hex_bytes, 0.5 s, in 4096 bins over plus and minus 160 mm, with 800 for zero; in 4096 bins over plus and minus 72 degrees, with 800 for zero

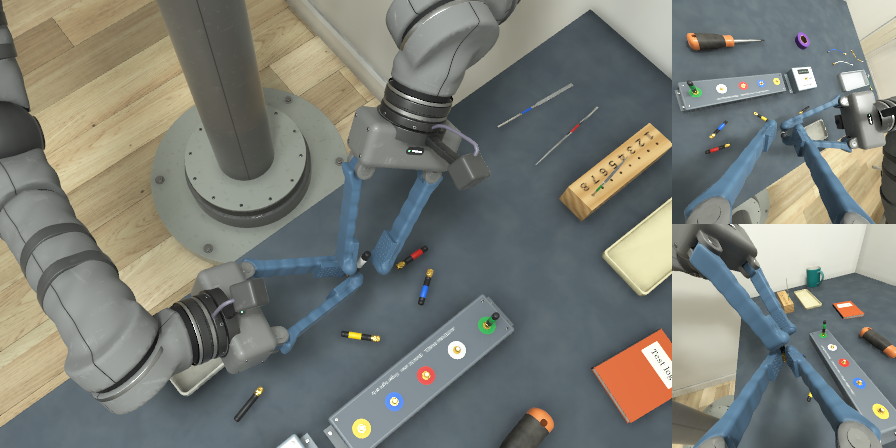R 7 683 210, 80 42 43, 48 0 -88, 5. L 29 653 222, -25 77 -59, -91 -40 -14, 24. Camera 821, 0 93 37, 100 0 0

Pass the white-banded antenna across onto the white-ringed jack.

800800800800800800F55800800800800800800FF6
